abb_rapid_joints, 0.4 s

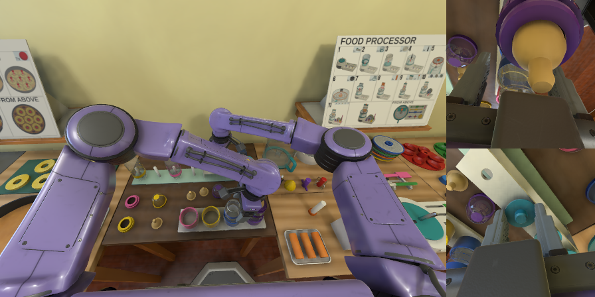R joints 98 14 78 77 -49 -99 31, 539 -11 130, 0 0 -100, 87 -49 0, 36. L joints 117 -6 67 101 -38 -89 32, 330 -67 113, 0 22 -98, -100 -2 0, 74. Torso joints 786. Base. Camera 130 -3 641, 68 -2 -74, -4 -100 0
T_ROB_R: MoveAbsJ [98.5,14.1,78.1,77.2,-49.3,-99.0,31.2], vmax, fine, tool0;
T_ROB_R: g_MoveTo 35.9;
T_ROB_L: MoveAbsJ [117.2,-5.8,67.2,100.9,-37.6,-89.3,31.6], vmax, fine, tool0;
T_ROB_L: g_MoveTo 74.4;
Set_torso [785.9];
Set_base [0.0,0.0,0.0];

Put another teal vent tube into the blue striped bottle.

T_ROB_R: MoveAbsJ [98.4,14.0,78.0,77.2,-49.4,-98.9,31.1], vmax, fine, tool0;
T_ROB_R: g_MoveTo 11.9;
T_ROB_L: MoveAbsJ [117.3,-6.1,67.1,100.6,-37.0,-89.9,31.7], vmax, fine, tool0;
